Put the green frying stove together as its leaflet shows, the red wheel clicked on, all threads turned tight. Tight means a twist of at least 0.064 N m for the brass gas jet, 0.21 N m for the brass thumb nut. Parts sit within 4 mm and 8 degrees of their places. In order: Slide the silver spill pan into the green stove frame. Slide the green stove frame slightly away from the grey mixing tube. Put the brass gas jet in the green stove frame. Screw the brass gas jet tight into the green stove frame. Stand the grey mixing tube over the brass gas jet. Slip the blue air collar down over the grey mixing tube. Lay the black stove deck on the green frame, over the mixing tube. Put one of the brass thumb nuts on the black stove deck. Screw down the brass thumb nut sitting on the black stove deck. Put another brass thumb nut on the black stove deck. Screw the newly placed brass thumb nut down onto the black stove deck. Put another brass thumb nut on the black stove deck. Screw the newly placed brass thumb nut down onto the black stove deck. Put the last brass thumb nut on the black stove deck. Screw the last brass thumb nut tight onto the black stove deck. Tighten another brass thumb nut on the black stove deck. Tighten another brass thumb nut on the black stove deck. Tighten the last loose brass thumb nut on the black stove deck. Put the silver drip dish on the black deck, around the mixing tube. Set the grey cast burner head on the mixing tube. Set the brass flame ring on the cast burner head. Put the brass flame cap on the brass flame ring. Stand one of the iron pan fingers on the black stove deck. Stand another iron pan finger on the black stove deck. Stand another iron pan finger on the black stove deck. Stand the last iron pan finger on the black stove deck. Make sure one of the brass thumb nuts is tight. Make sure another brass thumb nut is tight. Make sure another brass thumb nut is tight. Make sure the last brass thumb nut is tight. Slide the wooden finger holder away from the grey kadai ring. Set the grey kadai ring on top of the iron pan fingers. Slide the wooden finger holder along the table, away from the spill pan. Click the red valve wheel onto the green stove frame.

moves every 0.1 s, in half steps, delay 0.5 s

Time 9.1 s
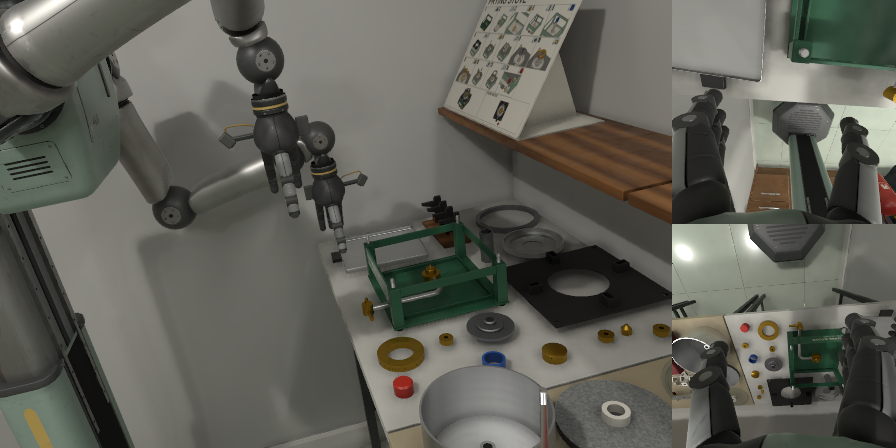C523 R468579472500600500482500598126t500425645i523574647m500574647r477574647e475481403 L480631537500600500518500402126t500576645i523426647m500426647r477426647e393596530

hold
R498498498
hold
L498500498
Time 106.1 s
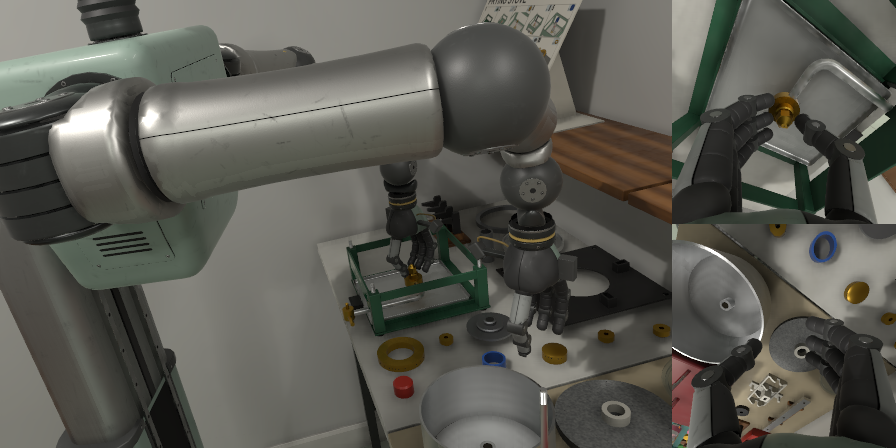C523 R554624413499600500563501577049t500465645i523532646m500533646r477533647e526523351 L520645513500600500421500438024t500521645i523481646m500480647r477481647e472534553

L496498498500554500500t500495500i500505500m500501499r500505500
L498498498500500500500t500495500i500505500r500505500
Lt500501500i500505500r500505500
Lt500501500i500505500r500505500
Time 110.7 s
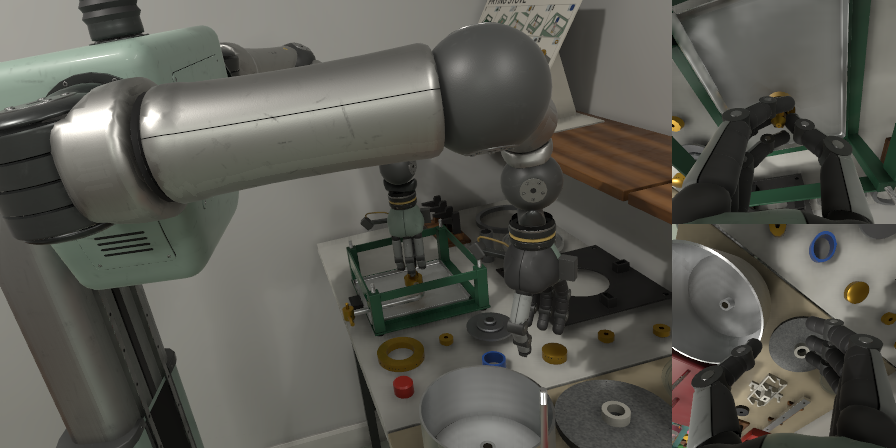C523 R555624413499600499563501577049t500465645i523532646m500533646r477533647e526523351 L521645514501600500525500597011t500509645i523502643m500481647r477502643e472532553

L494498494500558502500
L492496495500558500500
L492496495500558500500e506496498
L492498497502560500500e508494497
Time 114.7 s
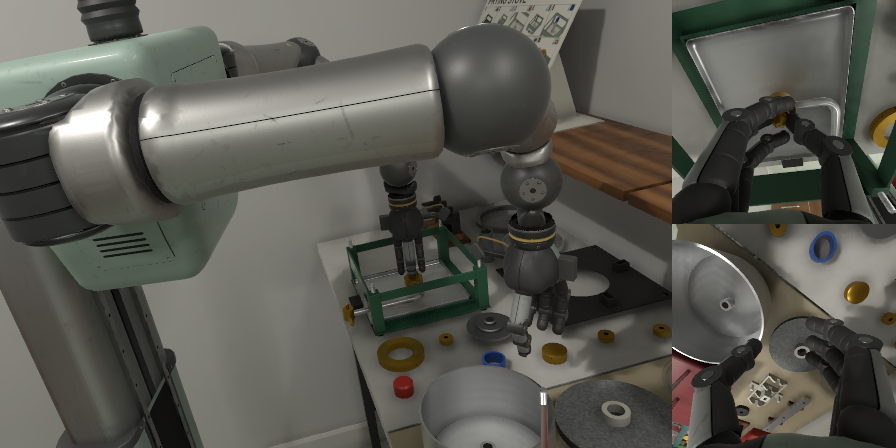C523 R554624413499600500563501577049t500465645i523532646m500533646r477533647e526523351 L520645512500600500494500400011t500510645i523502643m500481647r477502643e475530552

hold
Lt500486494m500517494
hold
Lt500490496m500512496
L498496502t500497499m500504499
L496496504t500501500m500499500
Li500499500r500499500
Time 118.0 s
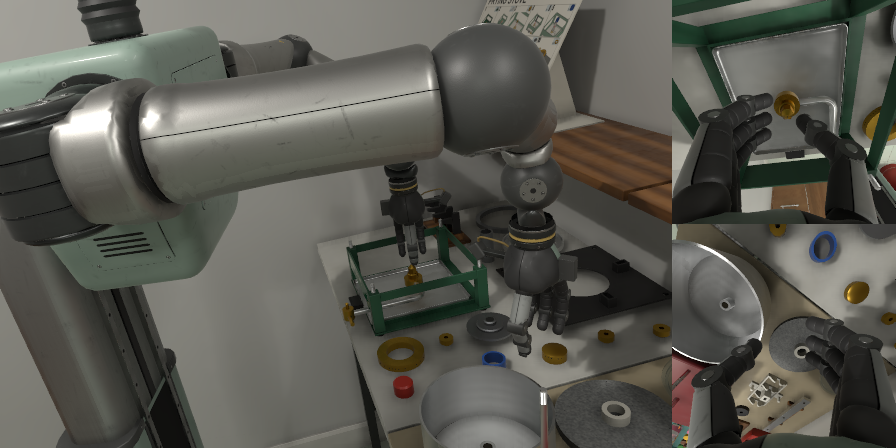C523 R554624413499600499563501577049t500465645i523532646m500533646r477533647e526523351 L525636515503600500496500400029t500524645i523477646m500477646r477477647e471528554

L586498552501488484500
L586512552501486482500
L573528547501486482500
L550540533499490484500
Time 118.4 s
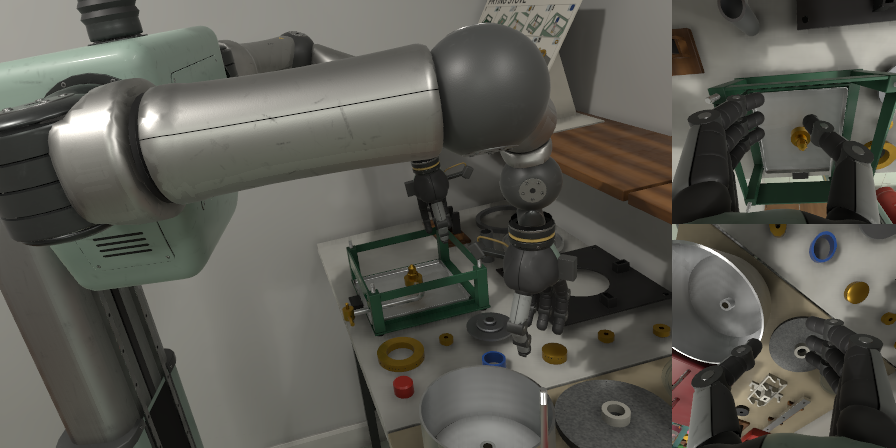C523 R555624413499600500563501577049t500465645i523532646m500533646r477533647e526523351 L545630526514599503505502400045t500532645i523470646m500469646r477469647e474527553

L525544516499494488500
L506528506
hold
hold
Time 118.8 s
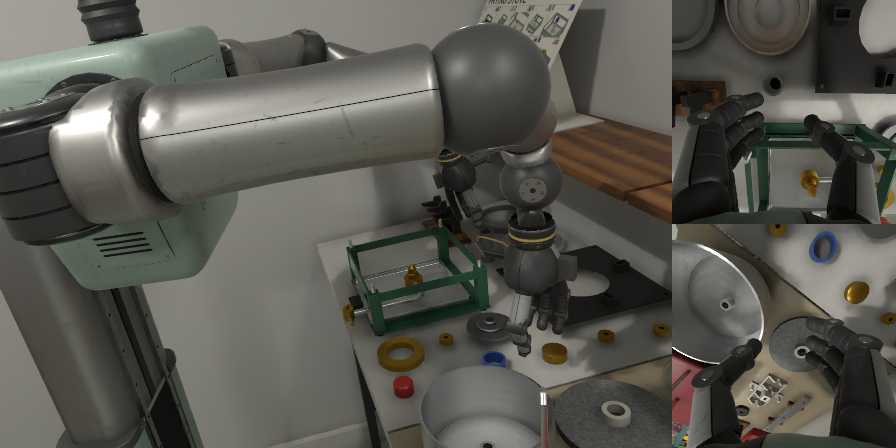C523 R554624413499600500563501577049t500465645i523532646m500533646r477533647e526523351 L564633538526597505515501401045t500532645i523469646m500469646r477469647e481528550

L496498496
hold
hold
L498504502500498500500
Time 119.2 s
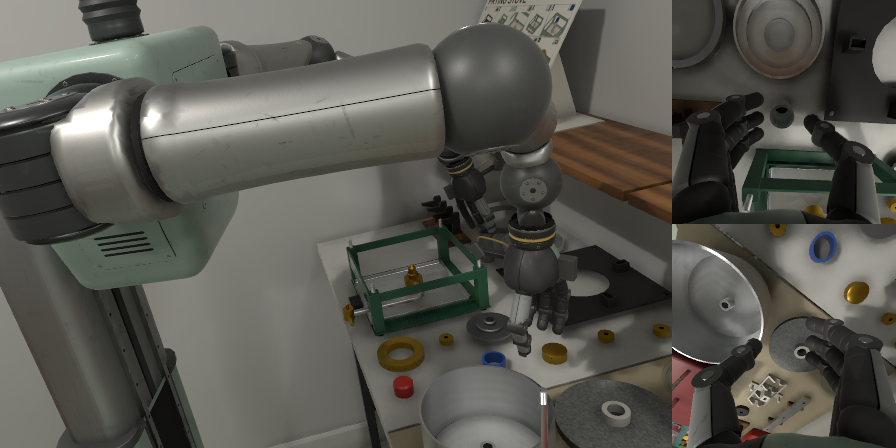C523 R554624413499600499563501577049t500465645i523532646m500533646r477533647e526523351 L568639541530595505518500402045t500532645i523469646m500469646r477469647e483530549

L498510504
L498516502
L498522498
L498524498
L498520498
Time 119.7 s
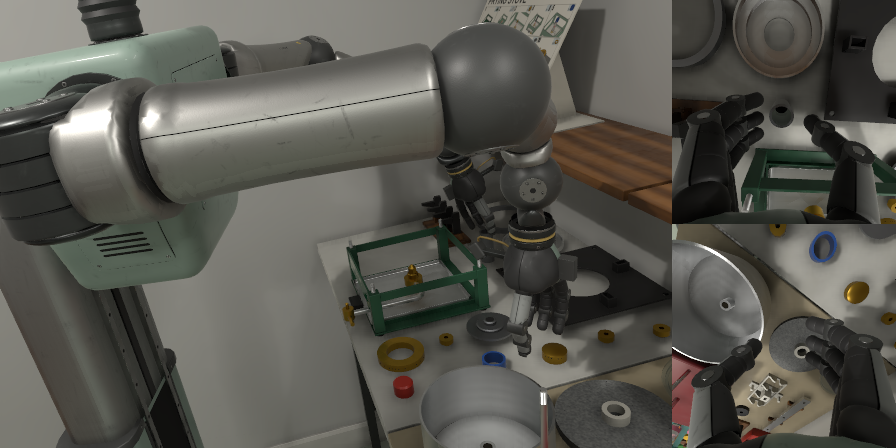C523 R554624413499600500563501577049t500465645i523532646m500533646r477533647e526523351 L568639541530595506518500402045t500532645i523469646m500469646r477469647e483530549

L498510498
hold
hold
hold
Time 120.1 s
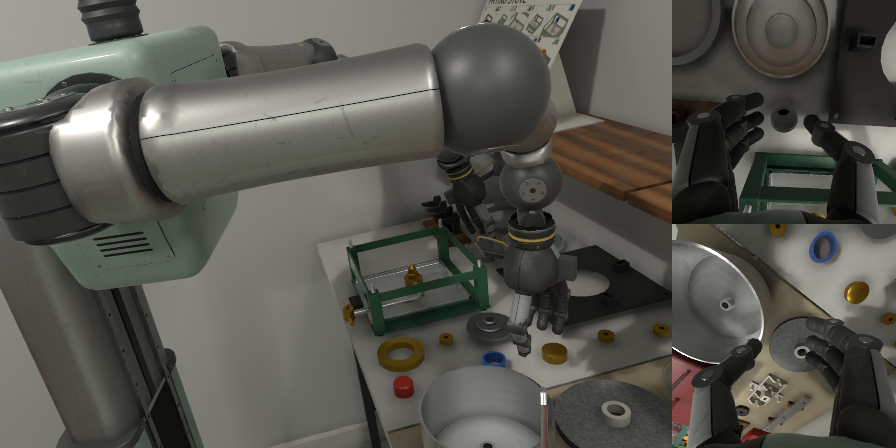C523 R554624413499600500563501577049t500465645i523532646m500533646r477533647e526523351 L568644542530595506519500402045t500532645i523469646m500469646r477469647e484533548

hold
hold
hold
L498496498
hold
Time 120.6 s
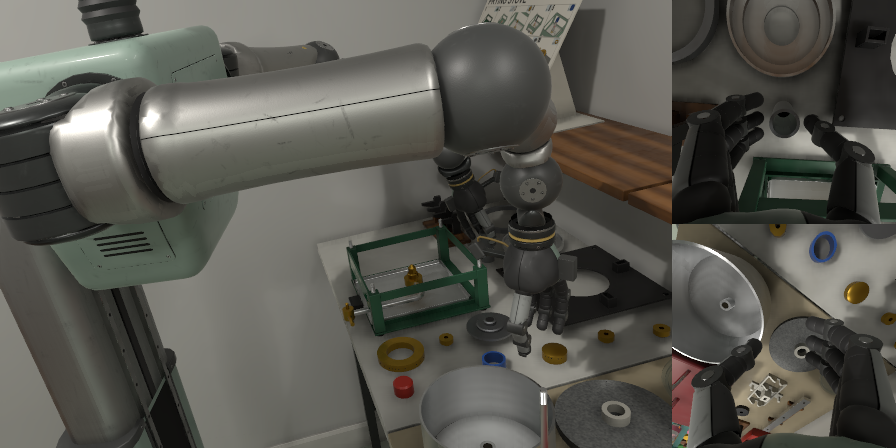C523 R554624413499600500563501577049t500465645i523532646m500533646r477533647e526523351 L568646542530595506519500402045t500532645i523469646m500469646r477469647e485533547

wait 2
Lt500497500i500503500m500503500r500503500
Lt500493500i500507500m500507500r500507500
Lt500490500i500510500m500510500r500510500
Li500507500m500507500
Lt500496499i500502500m500502500r500502500
Lt500491497i500504499m500504499r500504499
Lt500486495i500506498m500507498r500506498
Lm500508498
Lt500488496i500506498m500511497r500506498
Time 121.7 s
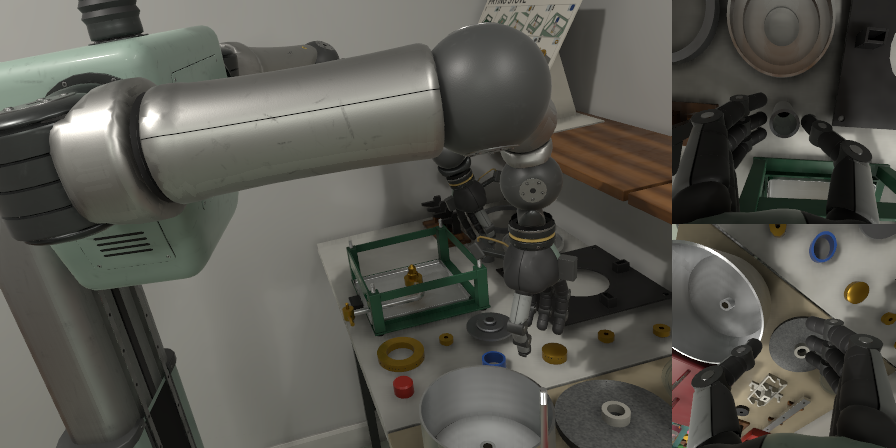C523 R554624413499600500563501577049t500465645i523532646m500533646r477533647e526523351 L568646542530595506519500402035t500527645i523475646m500475646r477474647e485533547

Lt500490497i500504499m500514496
Lm500515496
Lr500502500
hold
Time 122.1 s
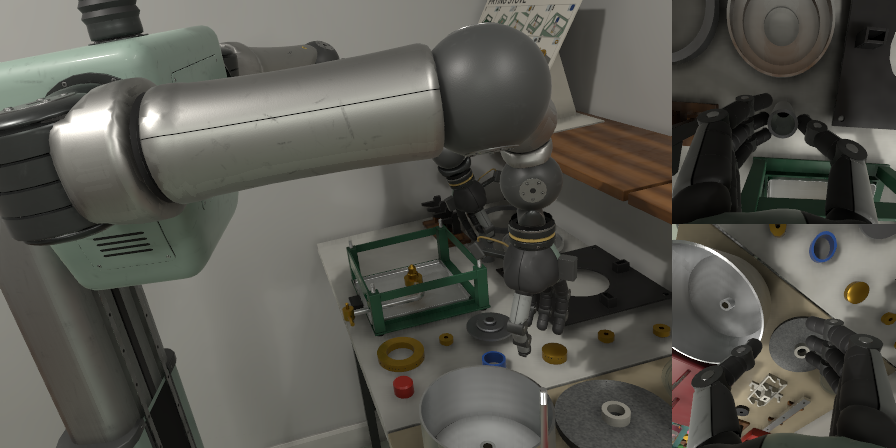C523 R554624413499600500563501577049t500465645i523532646m500533646r477533647e526523351 L568646542530595506519500402027t500521644i523481645m500476647r477481645e485533547

L494478496500498500500
L483446491498494500500
L465420480498490498500i500501500m500516495
L440410468498488496500
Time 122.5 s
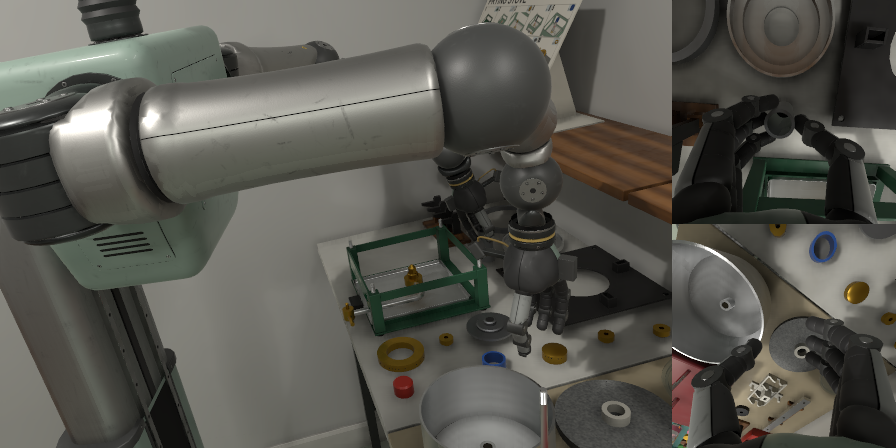C523 R554624413499600500563501577049t500465645i523532646m500533646r477533647e526523351 L568646542530595506519500402026t500519643i523486644m500475647r477485644e485533547

L431406459496488496500
L437406454
L435416450500500502500
L420434445502504504500
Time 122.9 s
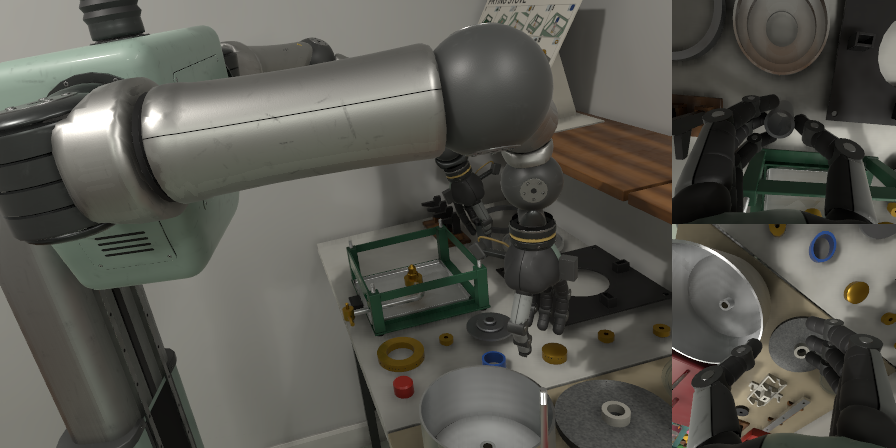C523 R555624413499600499563501577049t500465645i523532646m500533646r477533647e526523351 L564637540530595506523499403027t500519643i523486644m500475647r477487644e479530551

L404456440502506504500
L394474441502508502500
L388490441502508502500
L388504441500508502500
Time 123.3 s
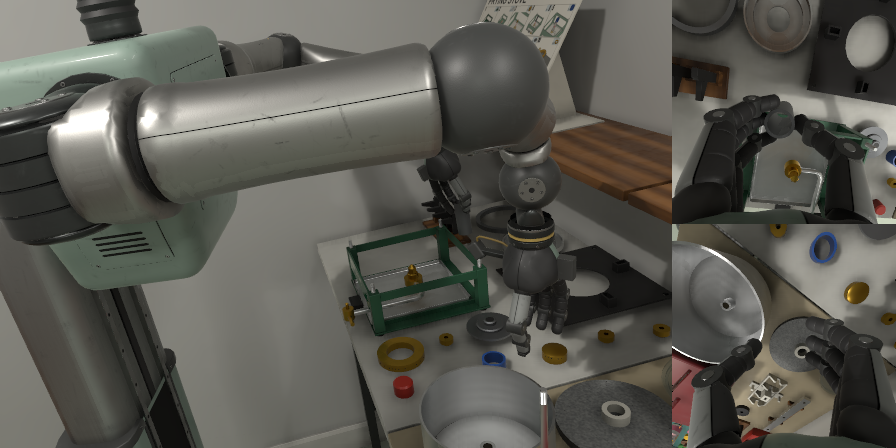C523 R554624413499600499563501577049t500465645i523532646m500533646r477533647e526523351 L550617530532595506528497404027t500519643i523487644m500475647r477487644e464526556

L406522450500506502500t500492498
L438540466502506502500
L469538480
L487518491
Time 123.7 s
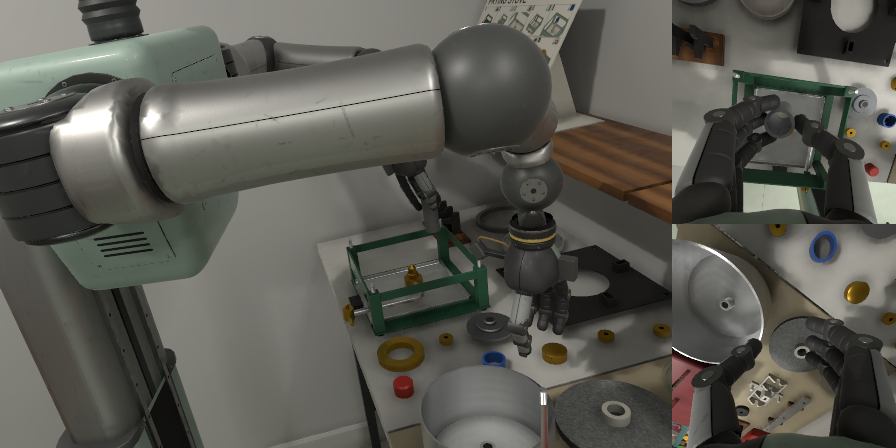C523 R554624413499600500563501577049t500465645i523532646m500533646r477533647e526523351 L528611518531595507523499403027t500519643i523487644m500475647r477487644e451526559

hold
Li500500501
Lt500492498
hold
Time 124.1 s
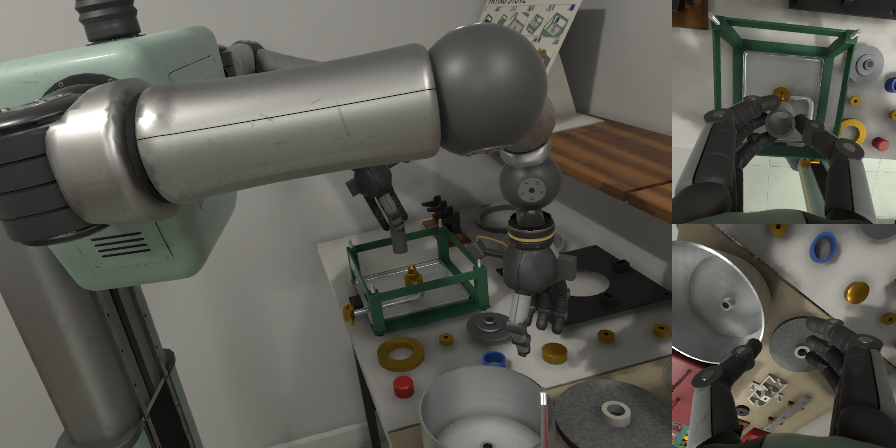C523 R554624413499600500563501577049t500465645i523532646m500533646r477533647e526523351 L514618510531595506519501402027t500520644i523487644m500475647r477487644e446527559

hold
L500500498m500515496r500500501
Lt500493498i500499500m500513497
Lm500512497r500499501
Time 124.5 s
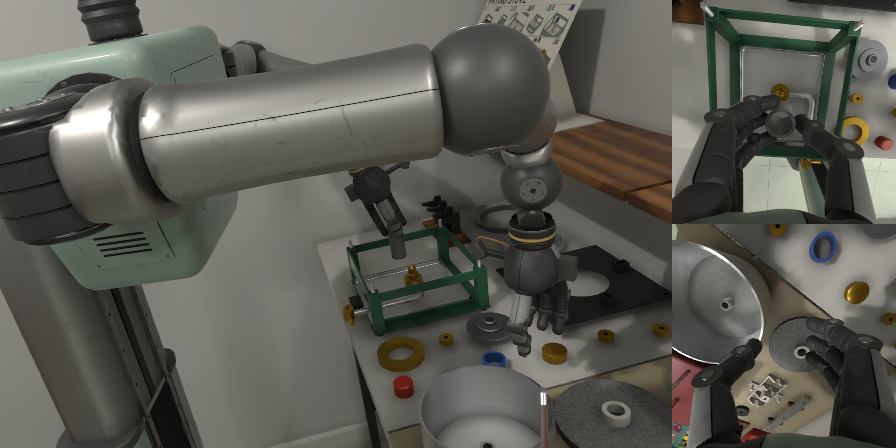C523 R554624413499600500563501577049t500465645i523532646m500533646r477533647e526523351 L513619510530595506519500402027t500520644i523486645m500475647r477487644e446527559

Lt500494498
Li500499500m500511497r500499500
L500498498t500495499r500498500
L520504505504500500500t500496499i500499501
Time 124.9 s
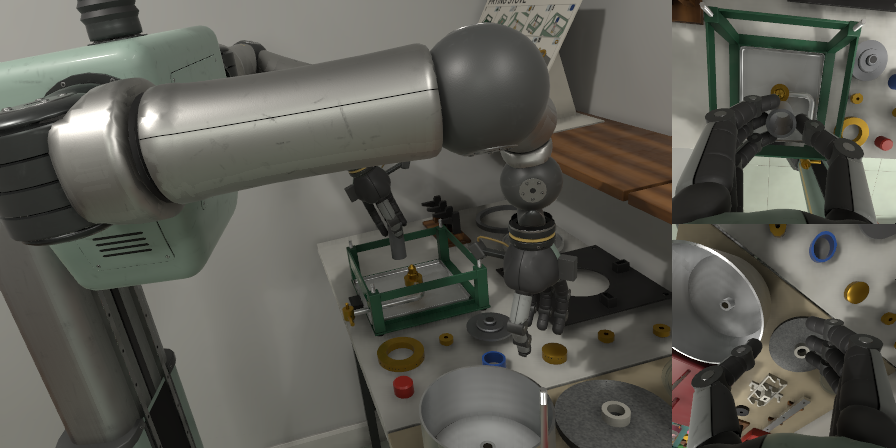C523 R555624413499600499563501577049t500465645i523532646m500533646r477533647e526523351 L514619510530595506519500402027t500520645i523487645m500476647r477486645e447527559

L537514512508500499500m500513497
L529528508
L510540501t500494498m500511497
L498540500
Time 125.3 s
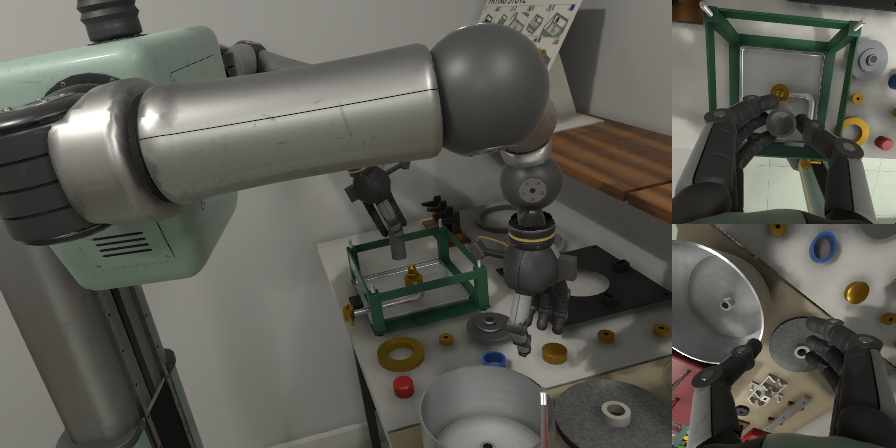C523 R554624413499600500563501577049t500465645i523532646m500533646r477533647e526523351 L514619510530595506519500402027t500520645i523486645m500476647r477486645e447527559

L494534498t500494498m500510497
L496518496i500499500
L498504498
hold
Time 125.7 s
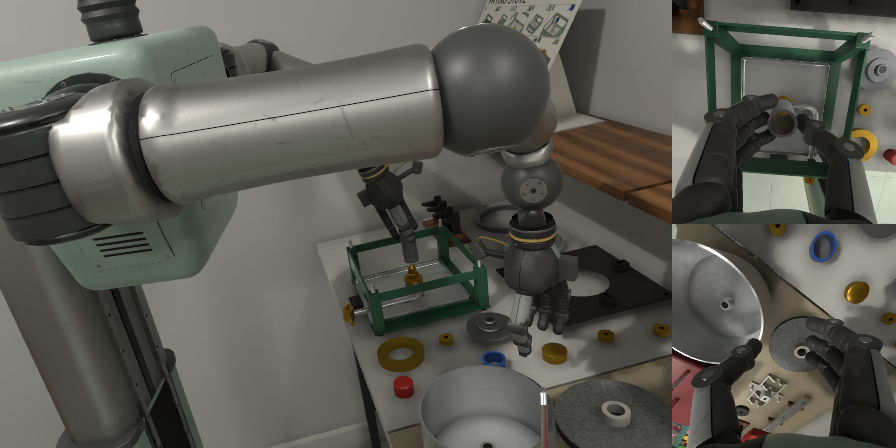C523 R555624413499600500563501577049t500465645i523532646m500533646r477533647e526523351 L520624512530595509519504402027t500522645i523485646m500477647r477484645e453528558

L498496498
hold
L498496500
L500500502
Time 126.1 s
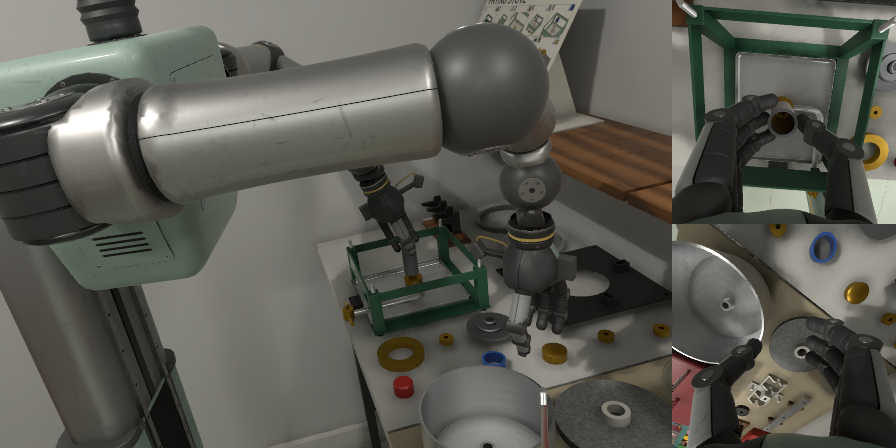C523 R554624413499600500563501577049t500465645i523532646m500533646r477533647e526523351 L519631512530595509519504402027t500522645i523484646m500477647r477484645e456529558

L500502500
L498504498
L498506498
L498506498
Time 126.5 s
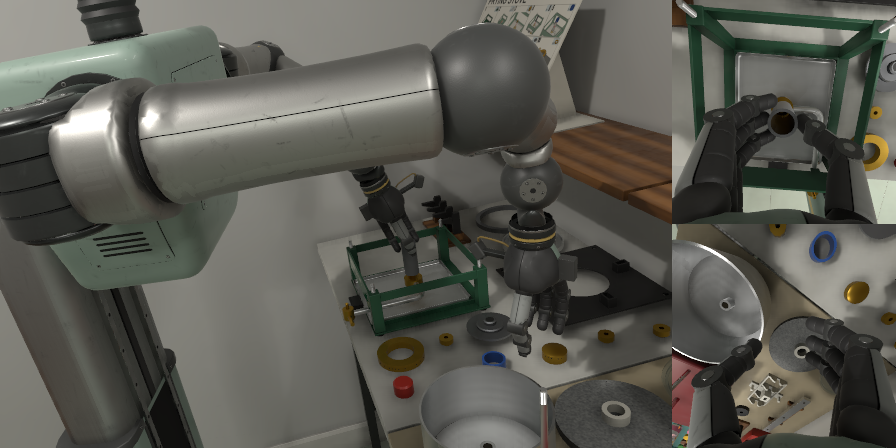C523 R554624413499600500563501577049t500465645i523532646m500533646r477533647e526523351 L519631512530595509519504402027t500522645i523484646m500477647r477484645e455529558

L496506498
L498506498
L498502498
hold
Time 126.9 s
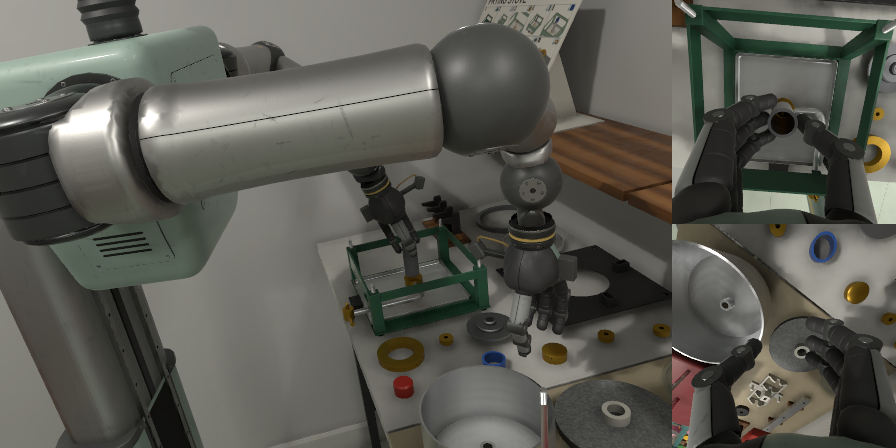C523 R554624413499600500563501577049t500465645i523532646m500533646r477533647e526523351 L520632512531595509519504402027t500522645i523484646m500477647r477484645e456529558

hold
L498498498t500497499m500505499
Lt500499500m500501500
Lt500501500i500499500m500499500r500499500
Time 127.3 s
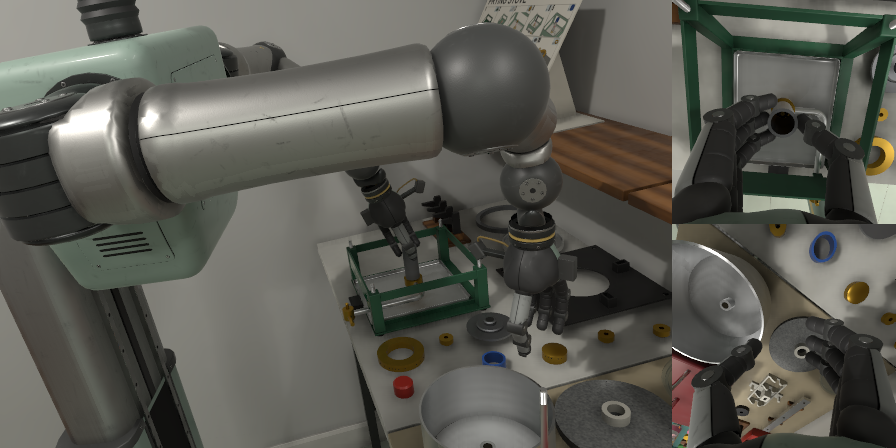C523 R554624413499600499563501577049t500465645i523532646m500533646r477533647e526523351 L519634512530595509519504402027t500522645i523484646m500477647r477484645e456530558

hold
Lt500502500i500498500m500499500r500498500
Lt500502500i500498500r500498500
Lt500505500i500494500m500496499r500494500
Lt500507500i500490501m500493499r500490501
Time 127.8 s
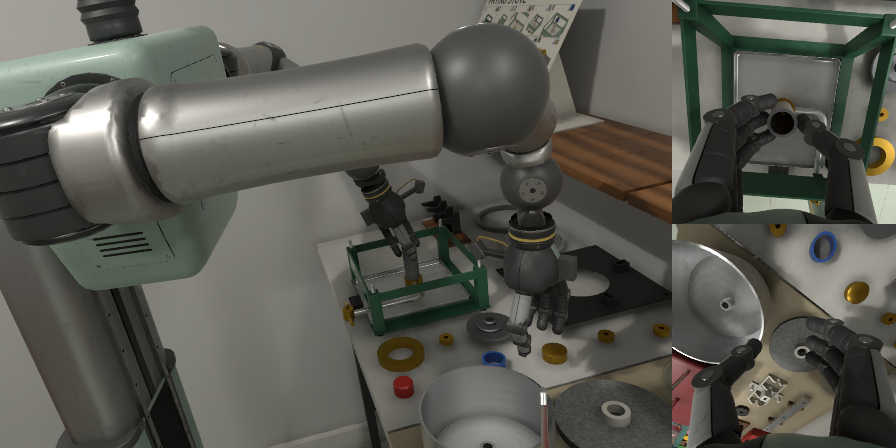C523 R554624413499600500563501577049t500465645i523532646m500533646r477533647e526523351 L519634512531595509519504402029t500522645i523484646m500475648r477484645e456530558

Lm500495499r500490501
Li500493501m500498500
Li500496500m500501500
Lm500502500
L498492498
L498480498
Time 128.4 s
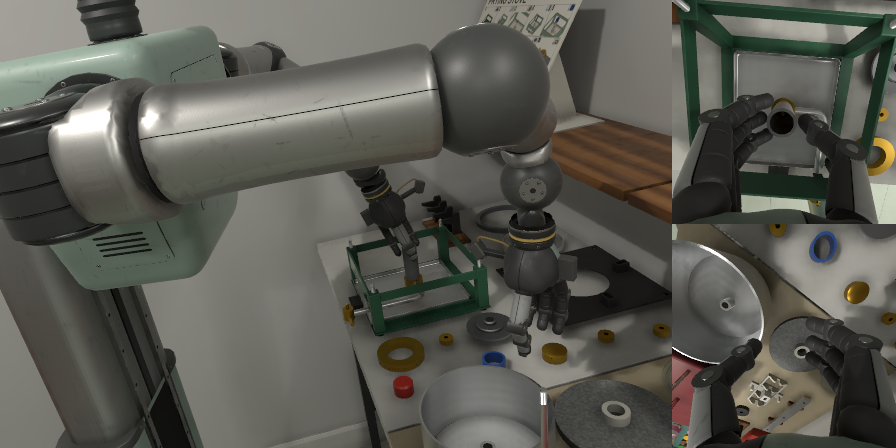C523 R554624413499600500563501577049t500465645i523532646m500533646r477533647e526523351 L519634512531595509519504402037t500527646i523478646m500472647r477479646e456530558

L498470498
L498464498
L498470498
L498484498
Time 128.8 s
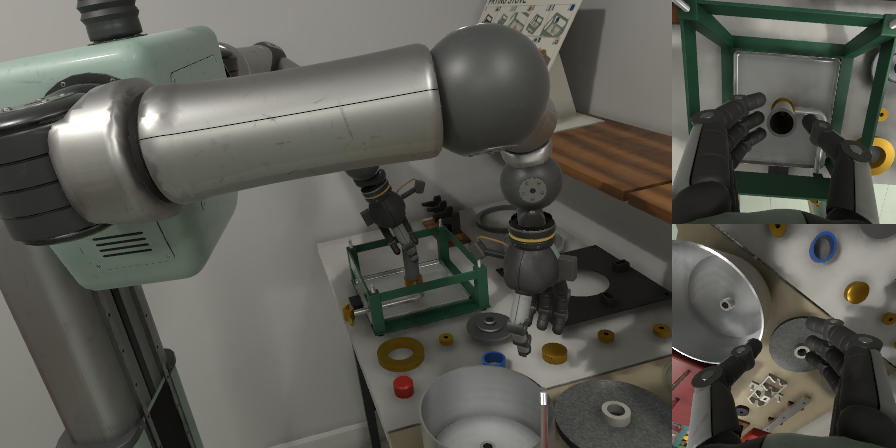C523 R554624413499600500563501577049t500465645i523532646m500533646r477533647e526523351 L519634512530595509519504402042t500530646i523471647m500470647r477472646e456530558

hold
hold
R476490468 L498484470498492504500t500501500i500499500m500499500r500498501
R456482439 L498472440497482508500t500504500i500496500m500496500r500495501
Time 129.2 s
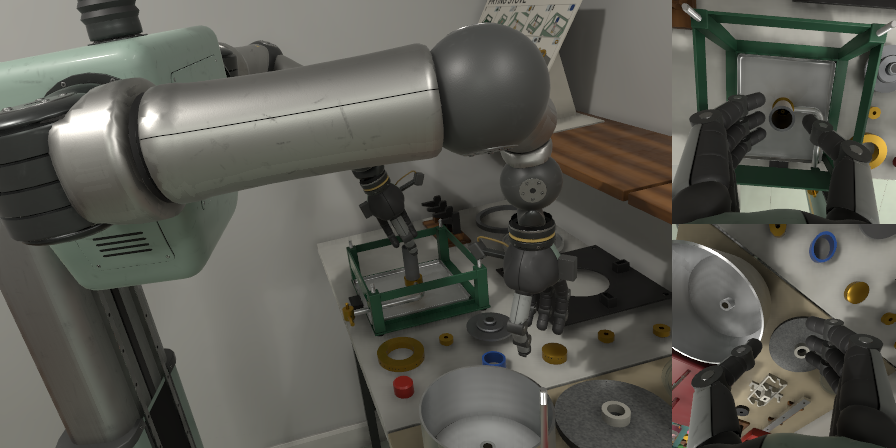C523 R554624413499600500563501577049t500465645i523532646m500533646r477533647e526523351 L520628512531595509519504402042t500531646i523471647m500471647r477472646e454528558

R451480427 L508478413495476510500t500506499i500494500m500494500r500493500e626500467
R456484435 L521494398491474509500e639498449
R473488462e492490464 L531510398491472509500e636504437
R489494489 L533522402491472509500t500502500e622514430
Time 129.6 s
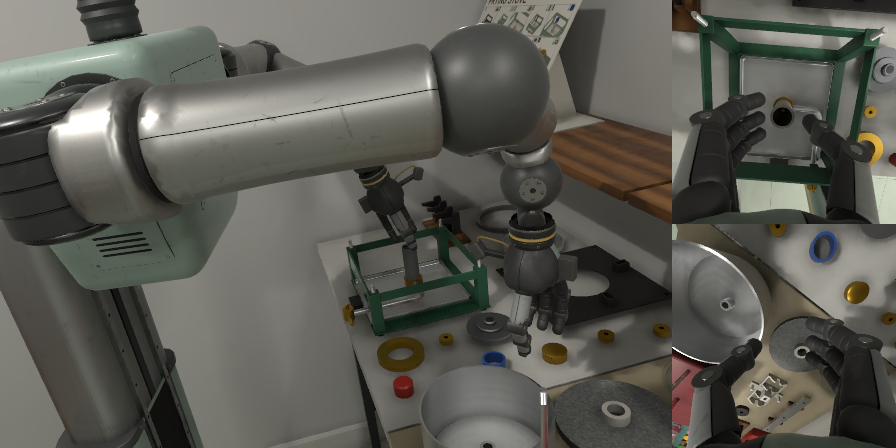C523 R554624412499600499563501577049t500465645i523532646m500533646r477533647e526522348 L519627512530595509520503402042t500531646i523471647m500471647r477472646e457528558

L535530401489472509500e611508422
L536534403490474507500e602504413
L540532403492474507500e588510414
L540534403493474509500e572524413
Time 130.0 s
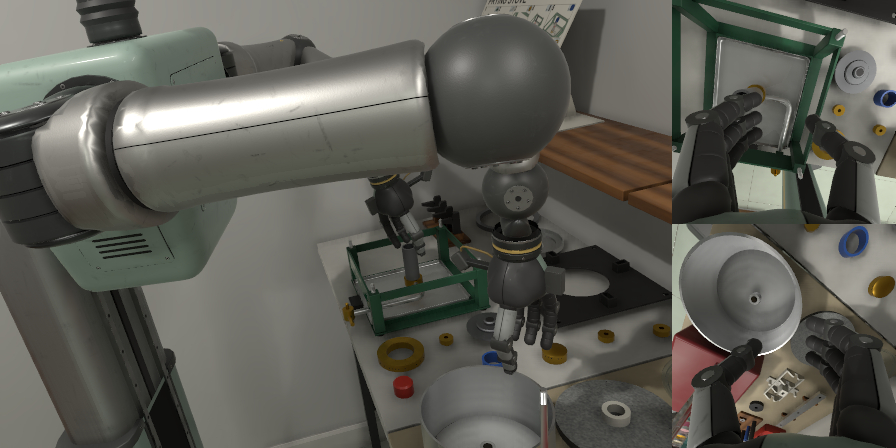C523 R545621399500600500563500577049t500465645i523532646m500533646r477533647e524521335 L522624495523597508534500406051t500535645i523466647m500466647r477466647e478528551

L540536403493472509500e562530410
L540542405493470511500
L536552413493470511500
L531560428495470510500
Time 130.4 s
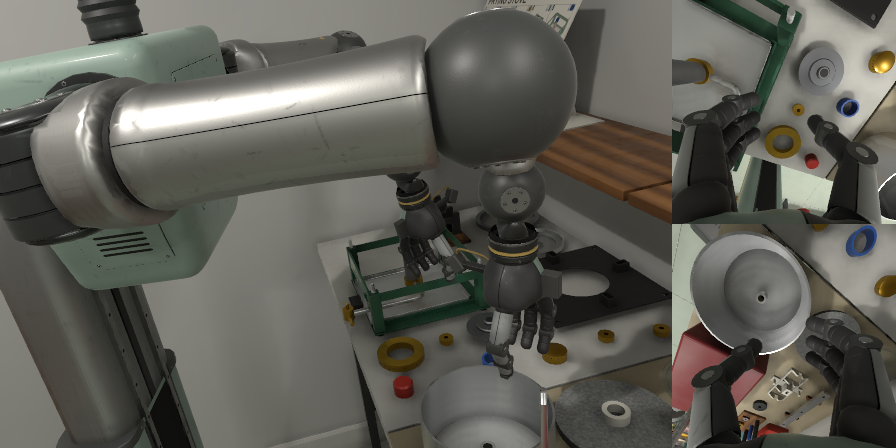C523 R544620398499600499563501577049t500465645i523532646m500533646r477533647e524520334 L530630474515599506553496415054t500537645i523465647m500465647r477465646e503530534

R498498500 L521560452497476508500
L510550475496486504500
L501530492498492500500
hold
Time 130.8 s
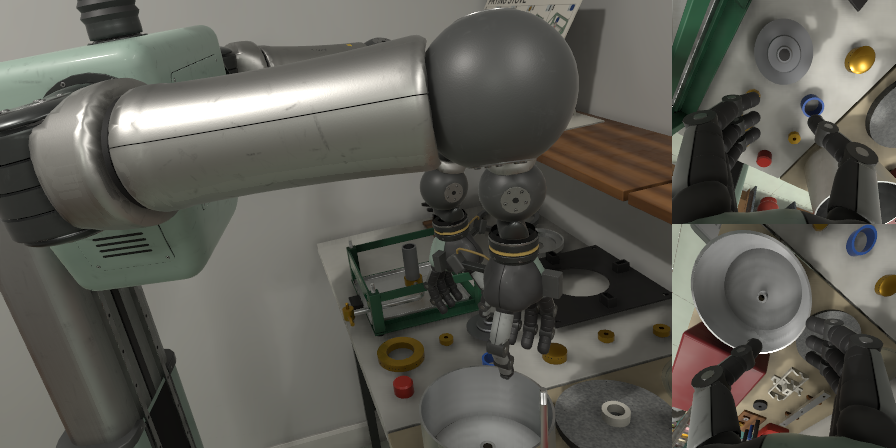C523 R544620398499600500563501577049t500465645i523532646m500533646r477533647e524519334 L541640450506600503572498431054t500537645i523465647m500465647r477465646e520539510

hold
hold
hold
hold
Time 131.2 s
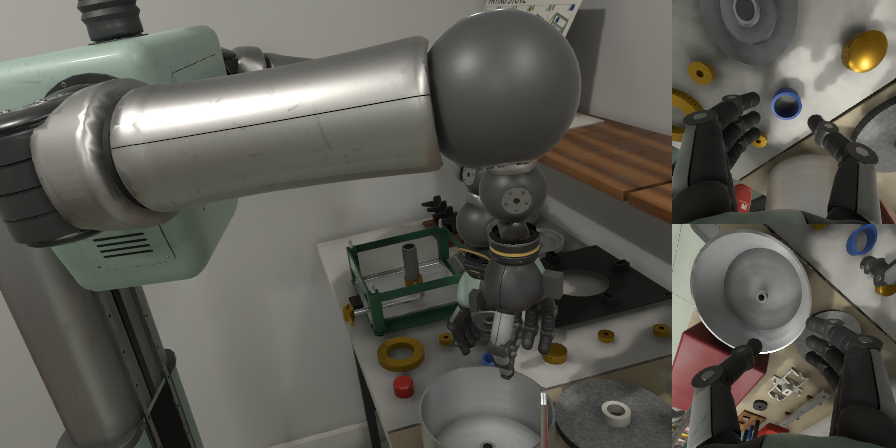C523 R544620398499600500563501577049t500465645i523532646m500533646r477533647e524519334 L545653441500600501582501443054t500537645i523465647m500465647r477465646e522546501

hold
L498498502
hold
hold
hold
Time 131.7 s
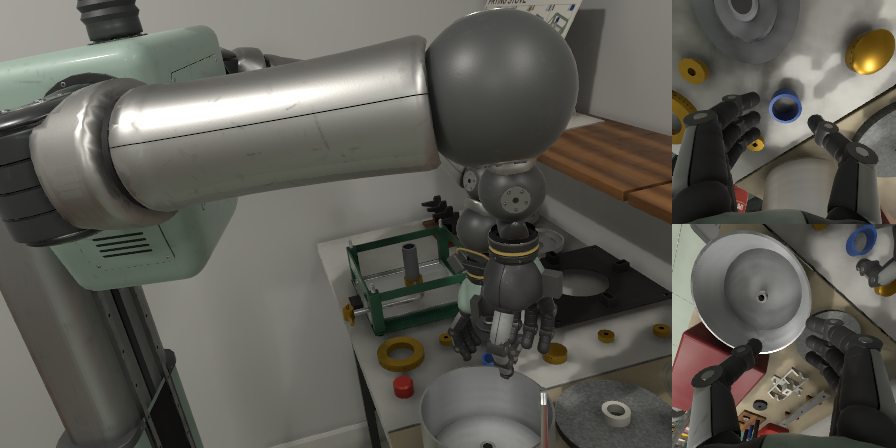C523 R544620398499600500563501577049t500465645i523532646m500533646r477533647e524519334 L545653441500600500583500444054t500537645i523465647m500465647r477465646e521546501

L502504504
L504512506
L502524504
L500530500
L498520500
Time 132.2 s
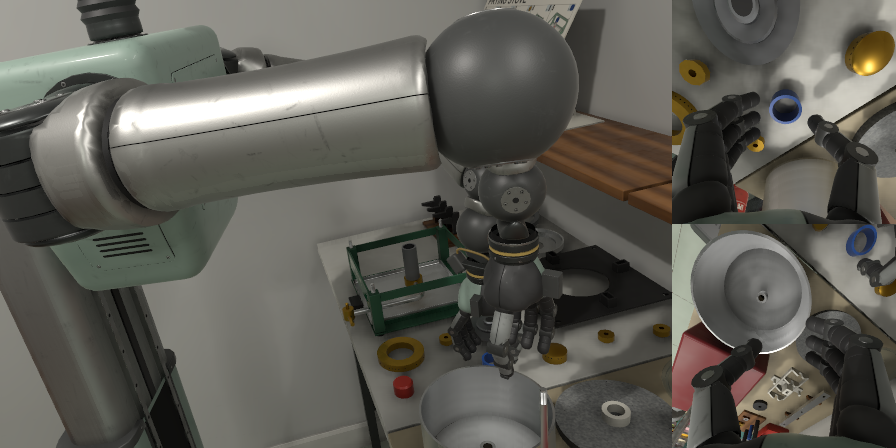C523 R544620398499600500563501577049t500465645i523532646m500533646r477533647e524519334 L545653442500600500583500444054t500537645i523465647m500465647r477465646e521546502

hold
hold
hold
Lt500496500i500504500m500504500r500503500
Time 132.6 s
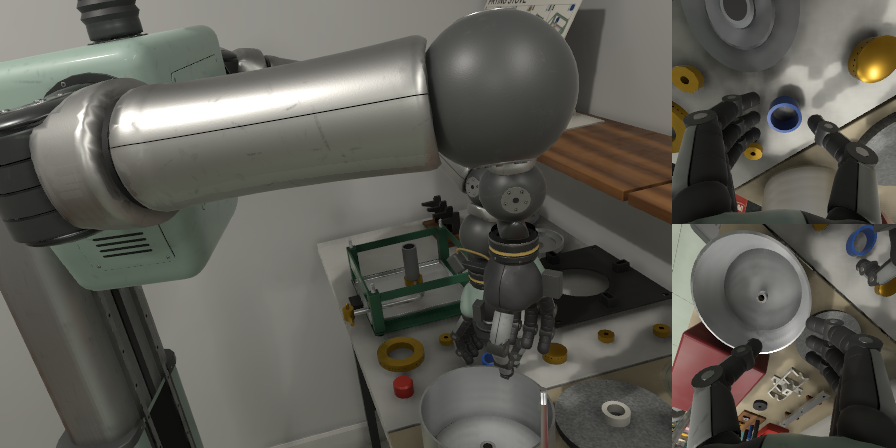C523 R544620398499600500563501577049t500465645i523532646m500533646r477533647e524519334 L546657442500600500583500444054t500537645i523465647m500465647r477465646e521548501

Lt500493500i500507500m500507500r500507500
Lt500490500i500510500m500510500r500510500
Lt500495500i500503500m500503500r500504500
Lt500495499i500502499m500503499r500502499
Lt500491498i500505499m500505499r500504499
Lt500486496i500508498m500508498r500507498
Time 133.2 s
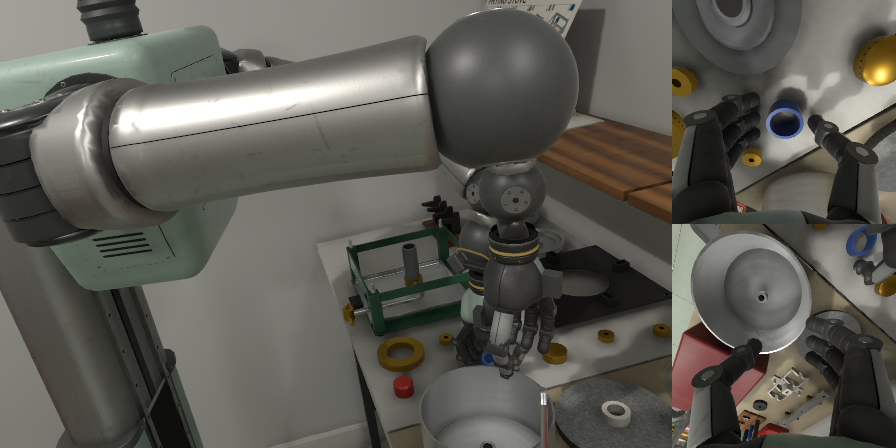C523 R544620398499600500563501577049t500465645i523532646m500533646r477533647e524519334 L546659443500600500583500444052t500536645i523466647m500466647r477466647e521549501

hold
Li500505499m500510498r500505499
Li500503500m500513498r500503500
Lm500514497
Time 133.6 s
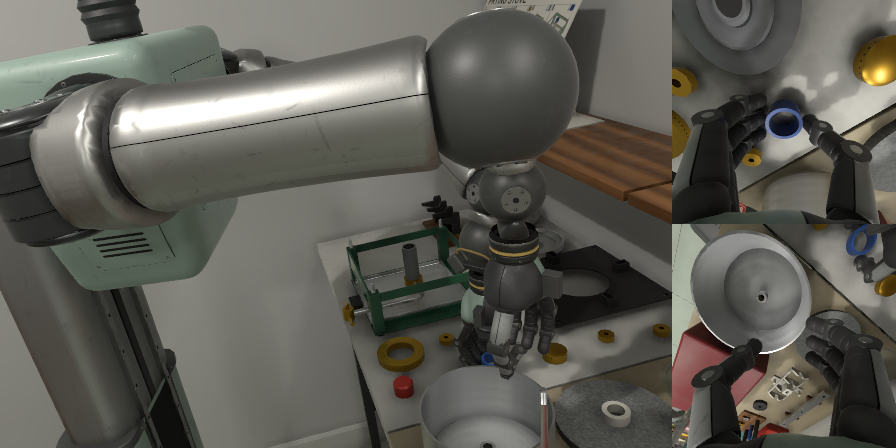C523 R544620398499600500563501577049t500465645i523532646m500533646r477533647e524519334 L546659443500600500583500444040t500529645i523472647m500472647r477472646e521549501

Li500502500r500502500
Lt500491498
L496482504
L495452510
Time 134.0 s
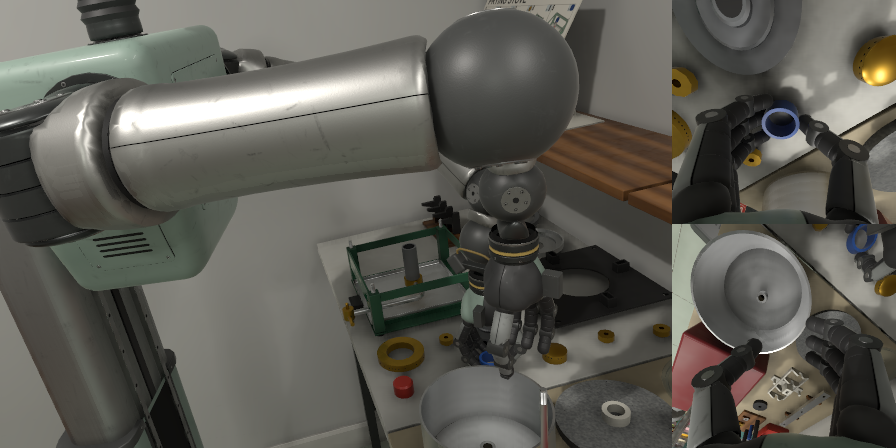C523 R544620398499600500563501577049t500465645i523532646m500533646r477533647e524519334 L546659443500600500583500444035t500524644i523479645m500471647r477478645e521549501

L488430529
L476422554500502500500
L467426576t500492498
L464432587e460454585
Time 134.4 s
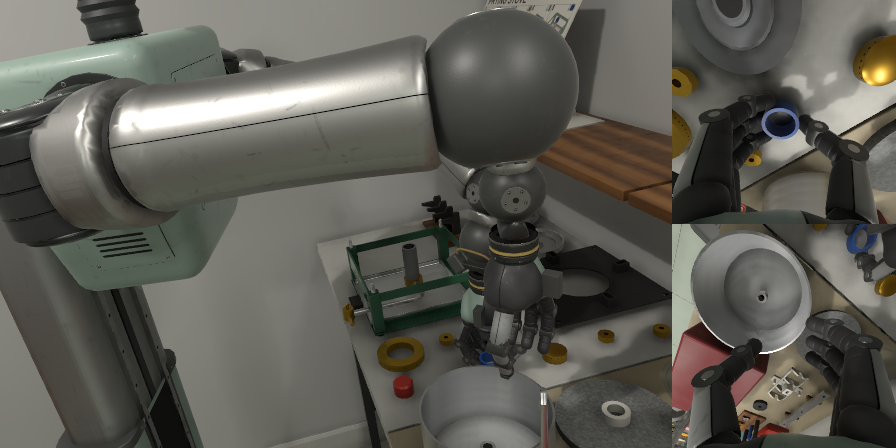C523 R544620398499600500563501577049t500465645i523532646m500533646r477533647e524519334 L546657443500600501583500444035t500524644i523482645m500471647r477481645e521549501

L462440591t500493498e451454583
L462442593
L462444593e435452579
L460446593e429452573
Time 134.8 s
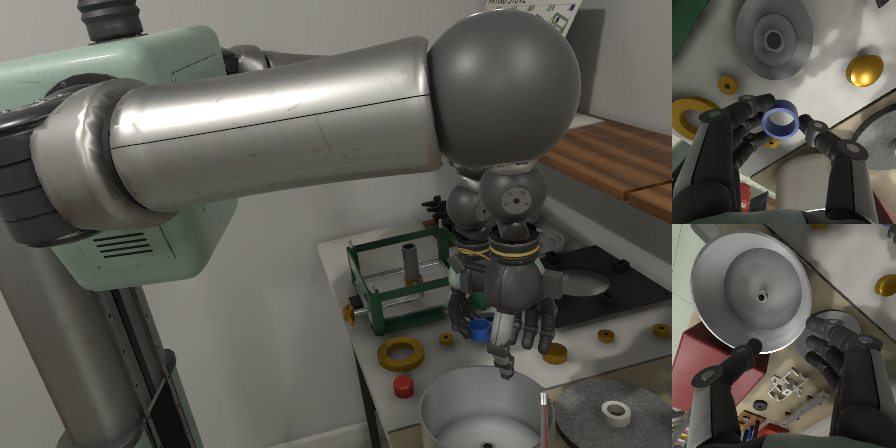C523 R544620398499600500563501577049t500465645i523532646m500533646r477533647e524519334 L541642454501600500582500443035t500524644i523482645m500471647r477481645e516539515

L460446593e420464569
L460450595
L460456595
L460462595
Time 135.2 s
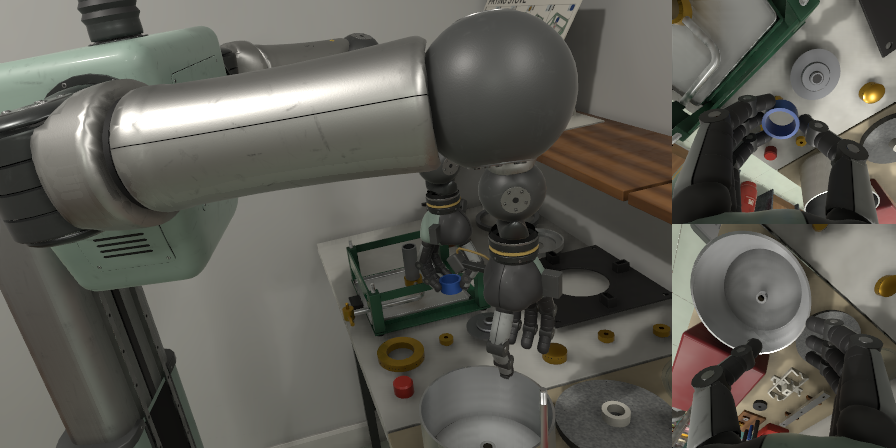C523 R544620398499600500563501577049t500465645i523532646m500533646r477533647e524520334 L533629474501600500582499443035t500524644i523482645m500471647r477481645e503529534

L465482581t500494499r500500501
L476514554
L488526529
L495514510
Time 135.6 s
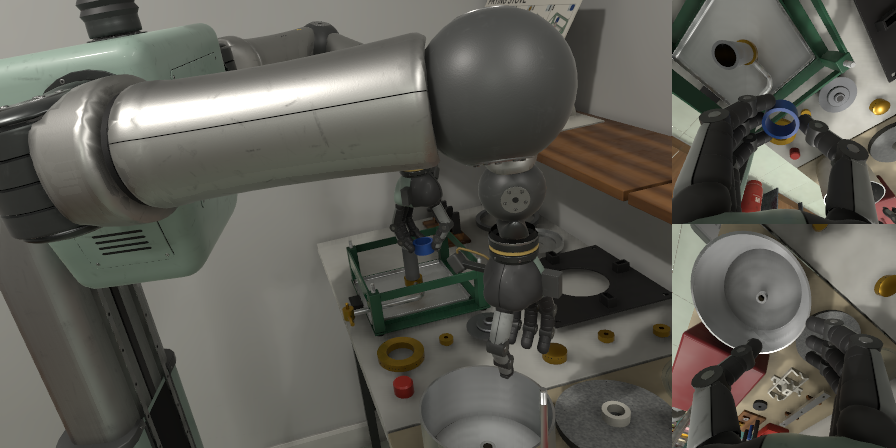C523 R544620398499600500563501577049t500465645i523532646m500533646r477533647e524519334 L525618495501600500582499443035t500524644i523482645m500471647r477481645e482523550

L500502498502500500500i500499501m500511498r500499500
L498498496m500510498
Lt500494499
Li500499500m500510498
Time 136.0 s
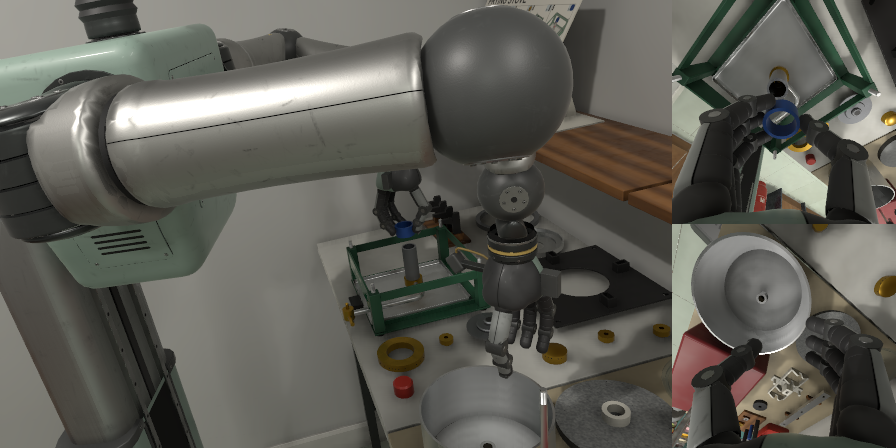C523 R544620398499600499563501577049t500465645i523532646m500533646r477533647e524519334 L519619509500600500582500443035t500525645i523482645m500472647r477480646e468525555

Lt500495499m500509498r500499500
L500498496
Lt500496499i500499500
L498496496m500510498
